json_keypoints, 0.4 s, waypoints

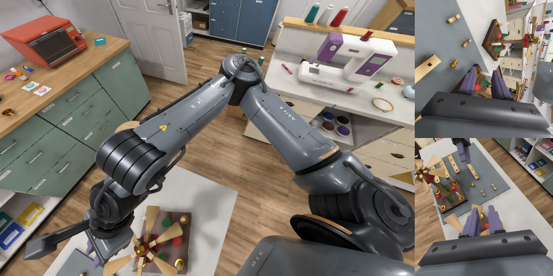R 334 178 314, -3 70 -72, 100 5 1, 23. L 251 506 193, 2 -80 -60, -29 -57 76, 36. Base. Camera 208 -47 719, 37 -35 -86, -69 -72 0
{"right": {"points": [337.2, 94.6, 400.1, 312.6, 177.2, 313.9, 355.3, 179.2, 314.2]}, "left": {"points": [248.9, 602.7, 264.2, 243.3, 490.4, 213.9, 259.4, 522.3, 171.5]}, "base": [0.0, 0.0, 0.000]}

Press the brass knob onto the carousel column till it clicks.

{"right": {"points": [337.3, 94.7, 400.2, 312.7, 177.2, 314.0, 355.5, 179.1, 314.2]}, "left": {"points": [223.4, 598.8, 255.2, 224.3, 491.9, 194.0, 253.0, 525.7, 160.6]}}
